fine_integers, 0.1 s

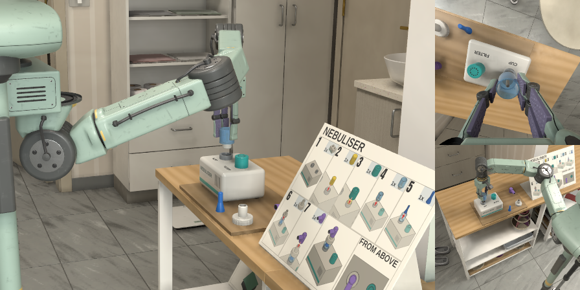R 741 207 165, 0 -1 -100, -20 98 -1, 38. Camera -118 -1419 624, 44 86 -26, 89 -45 2
74058,20682,16507,3221,-31227,105,3751

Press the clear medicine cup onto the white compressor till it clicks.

74031,21076,15407,3227,-31252,46,2679
